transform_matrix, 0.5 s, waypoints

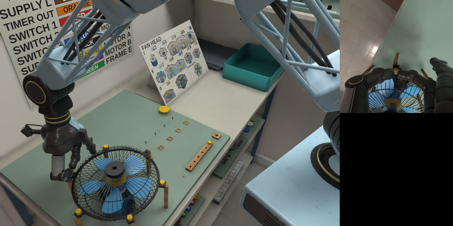R 555 498 152, -6 6 -100, 73 -68 -9, 6, tips 0 -17 159, 30 95 176, 0 12 160, -30 95 176. Base. Camera -1 584 763, 61 -49 -63, -61 -79 2
matrix: 0.684 0.727 -0.060 0.555 0.730 -0.681 0.060 0.498 0.003 -0.085 -0.996 0.152; gripper: 0.006; thumb: 0.000 -0.017 0.159; index: 0.030 0.095 0.176; middle: 0.000 0.012 0.160; ring: -0.030 0.095 0.176
base: 0.000 0.000 0.000

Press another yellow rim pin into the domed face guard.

matrix: 0.684 0.727 -0.061 0.555 0.729 -0.682 0.060 0.497 0.002 -0.085 -0.996 0.145; gripper: 0.000; thumb: 0.000 -0.003 0.150; index: 0.030 0.094 0.176; middle: 0.000 -0.008 0.149; ring: -0.030 0.095 0.177
